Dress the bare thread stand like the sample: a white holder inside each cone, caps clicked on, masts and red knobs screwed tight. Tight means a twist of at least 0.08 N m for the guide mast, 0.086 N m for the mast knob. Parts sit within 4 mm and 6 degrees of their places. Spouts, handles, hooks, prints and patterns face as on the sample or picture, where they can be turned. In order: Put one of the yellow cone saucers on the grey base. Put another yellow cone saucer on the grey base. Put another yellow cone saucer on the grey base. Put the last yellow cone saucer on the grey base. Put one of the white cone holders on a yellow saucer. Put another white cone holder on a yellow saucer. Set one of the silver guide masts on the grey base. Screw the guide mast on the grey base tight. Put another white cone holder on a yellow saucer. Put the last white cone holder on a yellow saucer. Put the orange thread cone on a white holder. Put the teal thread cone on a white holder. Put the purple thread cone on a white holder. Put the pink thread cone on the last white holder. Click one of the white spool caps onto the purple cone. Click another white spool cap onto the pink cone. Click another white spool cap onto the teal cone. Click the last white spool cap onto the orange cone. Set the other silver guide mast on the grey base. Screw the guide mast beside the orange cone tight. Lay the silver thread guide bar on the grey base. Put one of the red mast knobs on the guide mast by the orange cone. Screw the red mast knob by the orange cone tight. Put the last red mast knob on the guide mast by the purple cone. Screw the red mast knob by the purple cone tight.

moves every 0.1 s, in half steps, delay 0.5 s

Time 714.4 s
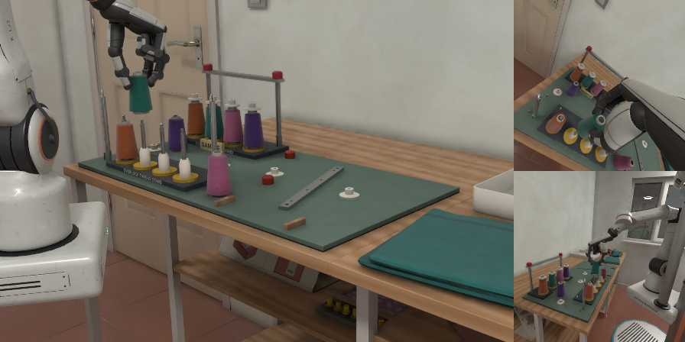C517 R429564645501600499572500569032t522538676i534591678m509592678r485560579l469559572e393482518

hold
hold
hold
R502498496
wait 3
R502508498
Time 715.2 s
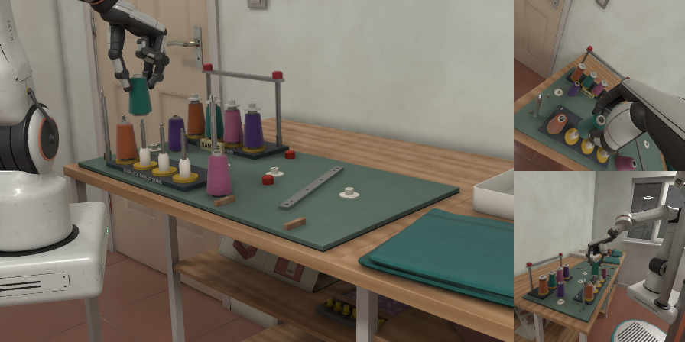C517 R429565645501600500572500569032t522538676i534591678m509592678r485560579l469559572e393482518

R502518496502500498500
R500526496
R500528498
R500542498
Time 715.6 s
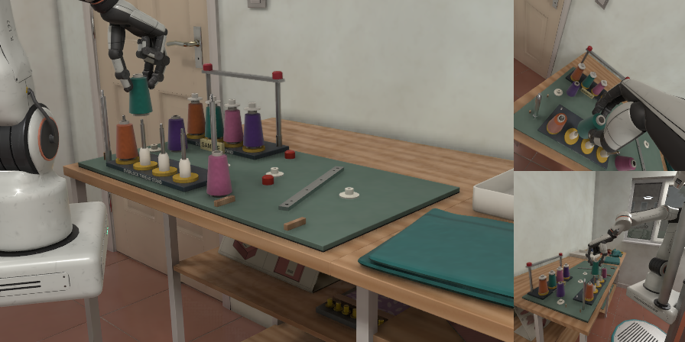C517 R429565645501600500572500569032t522538676i534591678m509592678r485560579l469559572e393482518

R500556498
R500564498
R500566498
R500564496
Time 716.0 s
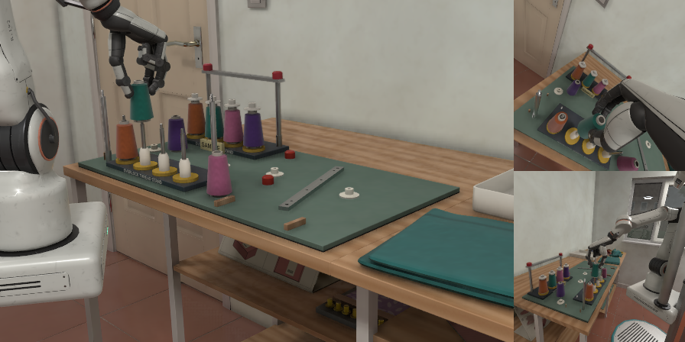C517 R429569645501600500572499569032t522538676i534591678m509592678r485560579l469559572e393482518

R500556496
R500540498
R500526498
R500512498
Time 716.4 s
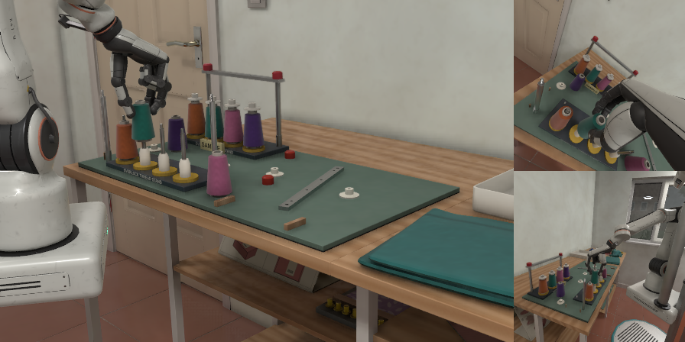C517 R429582645501600500572499569032t522538676i534591678m509592678r485560579l469559572e394481522

hold
R500498498
hold
Rt500511498i499494499m500495499
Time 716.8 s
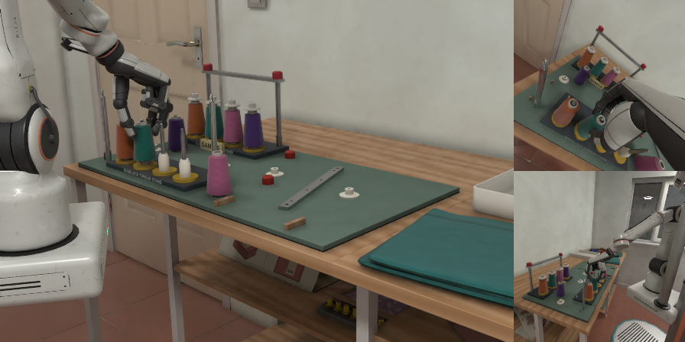C517 R429593645501600500572499569032t522538676i534591678m509592678r485560579l469559572e395481527

R500500498t500504500i500498500m500498500
Rt500499500i500501500m500501500
Rt500499500
R502498498t500498499i500502499m500502499
R502496498t500498500i500503500m500502500
R500494498t500495500i500507500m500507500r500499502l500499502
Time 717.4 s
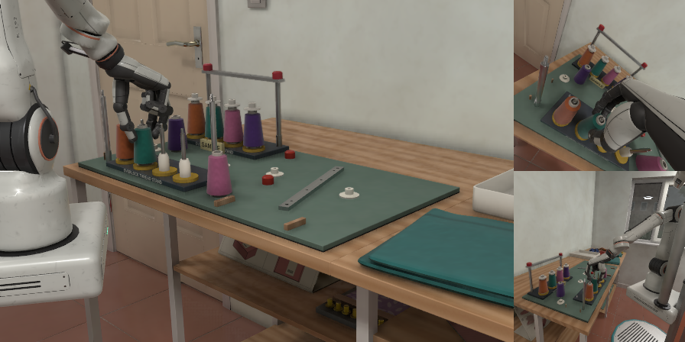C517 R429595645501600500572499569033t521538676i534591678m509592678r485560579l469559572e395481528

Rt500490500i499512500m500511500r501496504
Rt500493500m500510500r500498508l501497507
Rr500499506l501498505
Rr500500504l502497505
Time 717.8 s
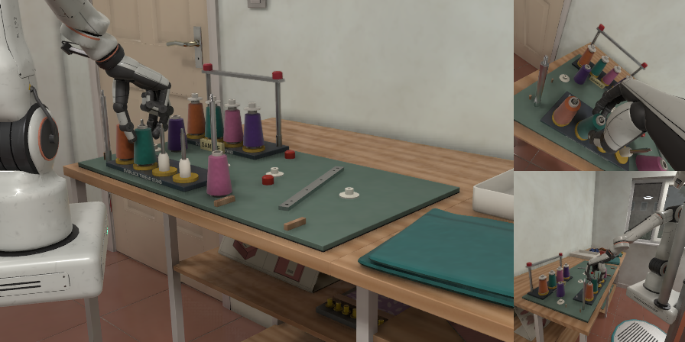C517 R429595645501600500572499569037t521535676i535593678m509594678r485560579l469559572e395481528

R500494498r500500503l501498504
R500476498r500500503
R500454498r500500503l500500502
R502436498500508500500r500500503l500501502
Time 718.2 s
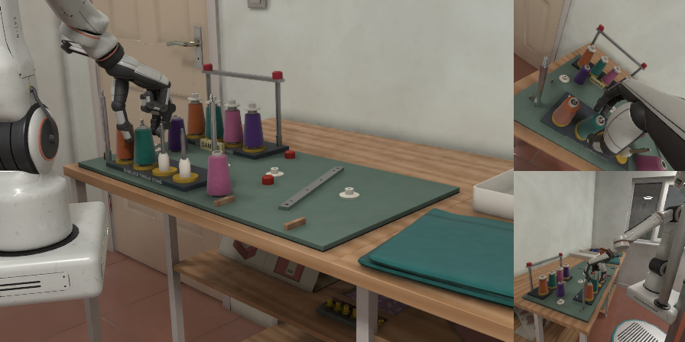C517 R429594645501600500572499569057t521527676i534605678m509605678r486557586l469556577e395481528

R502432502498518500500r500500503
R502448516498526500500l500501502
R507472533498532500500
R510490545498536500500
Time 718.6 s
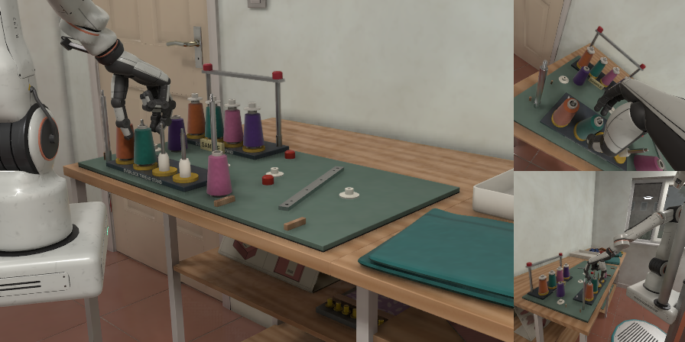C517 R429591645501600501572499569058t521527676i534606678m509606678r486557590l470554582e394481527

R511498553500536500500
R511502555500536500500l501500500
R513500553500536500500
R511500553500536500500
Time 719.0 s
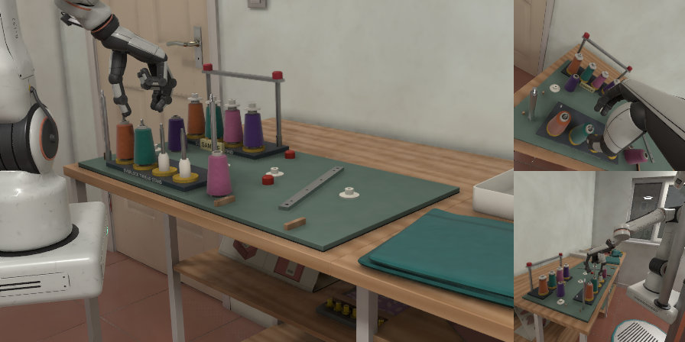C517 R430578648501600500584499555058t521527676i534606678m509606678r486557594l469555584e395481528

R511500553500536500500
R511502555500536500500
R513502553500536500500
R511504553500536500500
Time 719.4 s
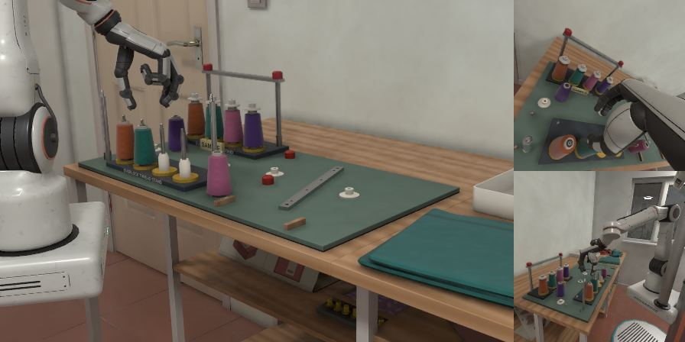C517 R433578660501600499595499530058t521527676i534606678m509606678r486557594l470555585e396482547

R511506553500534498500
R511508553502534500500
R511508553502536500500
R513508553500536500500
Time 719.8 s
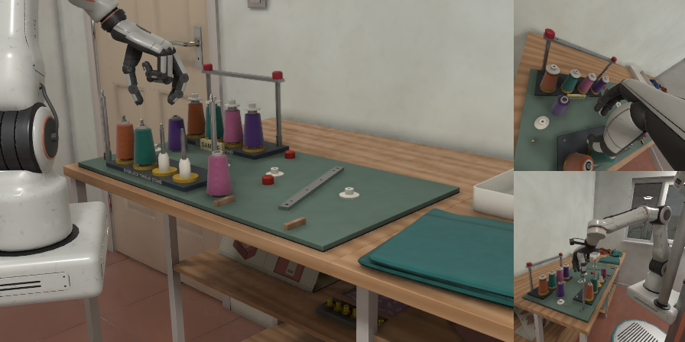C517 R435578671500600499600500505058t521527676i534606678m509606678r486557594l470555585e396486562

R511514551500532500500
R509522535502524500500
R504528518502514500500
R501518506
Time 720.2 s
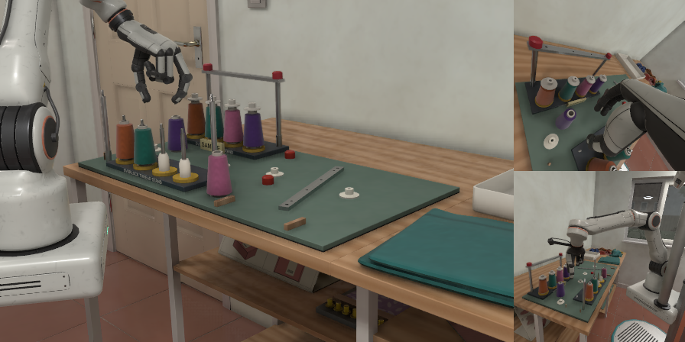C517 R437580683500600499598499478058t521527676i534606678m509606678r486557594l470555585e397496581

R500508502
hold
R500498498500500500500
hold
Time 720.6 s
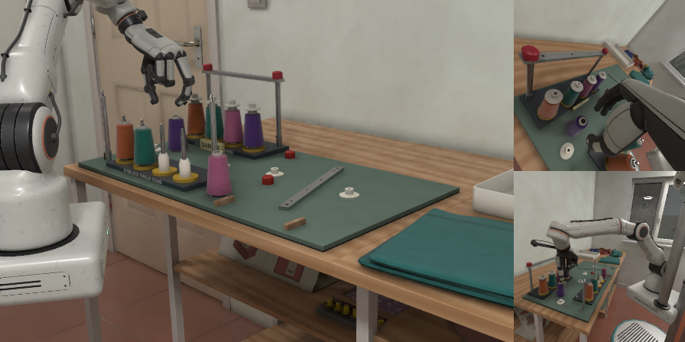C517 R439584693500600499590499457058t521527676i534606678m509606678r486557594l470555585e399511598

hold
R508510505
R515522512
R517534514
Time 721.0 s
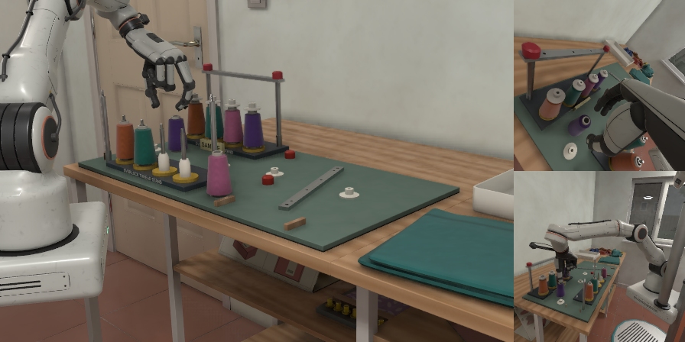C517 R439586693500600499590499456058t521527676i534606678m509606678r486557594l470555585e399514600

R513536509
R508540503502500500500
R502538498
R498530498
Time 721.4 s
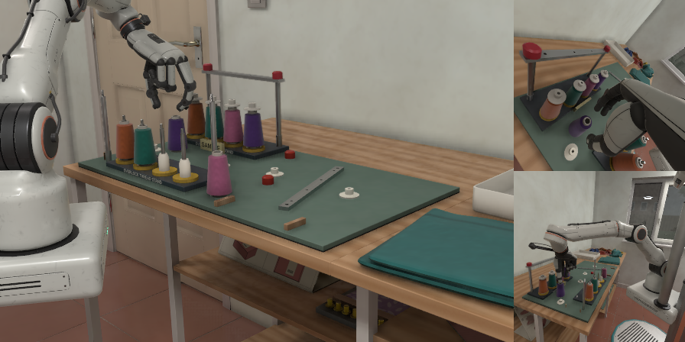C517 R440587694500600499590499456058t521527676i534606678m509606678r486557594l470555585e400515601

R498518498
R500510498
R500502498
hold
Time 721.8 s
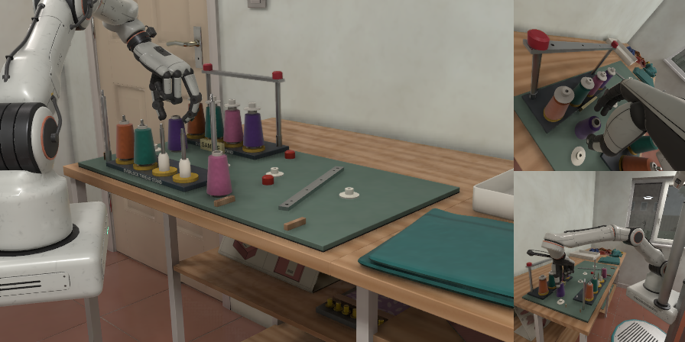C517 R443596696500600499590500456058t521527676i534606678m509606678r486557594l470555585e401519604

hold
hold
Rt500502500i500498500m500497500
R500500498t500508500i500492500m500492500
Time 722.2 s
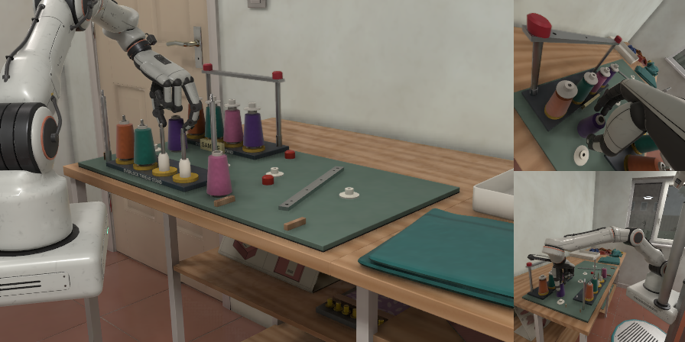C517 R443600696500600500590500456058t521527676i534606678m509606678r486557594l470555585e401519604

Rt500511500i500489500m500488500
Rt500510500i500489500m500488500
Rt500509500i500490500m500494500
Rt500500501i500495500m500499500
Rt500501499i500500499m499498499
Rt501507498i499498499m499495498r500500497l500500497
